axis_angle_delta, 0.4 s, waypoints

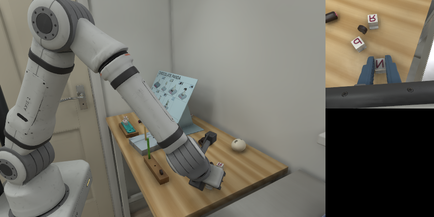R 595 -66 23, 46 46 -76, 70 -72 0, 19. Camera 408 -517 430, 11 94 -33, 99 -13 -5

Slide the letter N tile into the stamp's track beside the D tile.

position: -0.9 1.6 3.3; rotation: 0.08 -0.03 1.00 6.3; gripper: 0.0
